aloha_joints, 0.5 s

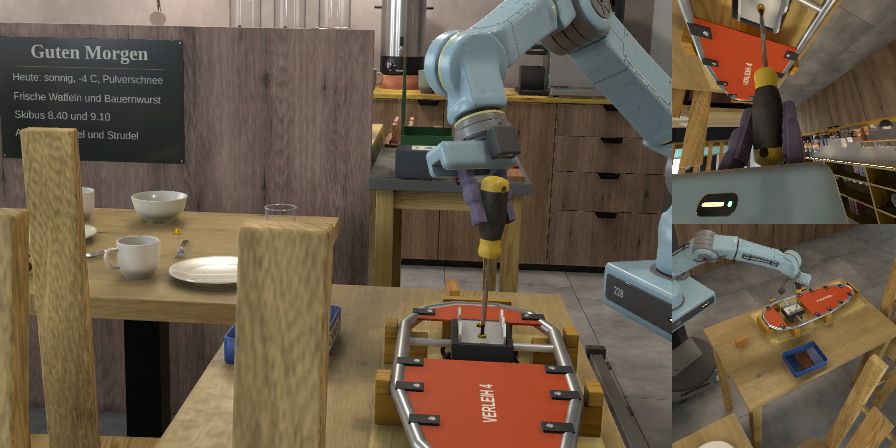R joints -8 47 36 69 -16 69 -93, 598 365 214, -9 49 -87, -97 -24 -3, 31. Torso joints 485. Base. Camera 1077 1417 445, -25 -95 -21, -97 25 2
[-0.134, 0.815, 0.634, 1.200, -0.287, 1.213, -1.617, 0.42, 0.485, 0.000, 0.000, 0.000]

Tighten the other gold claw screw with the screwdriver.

[-0.158, 0.753, 0.567, 1.314, -0.191, 0.998, -1.342, 0.00, 0.484, 0.000, 0.000, 0.000]
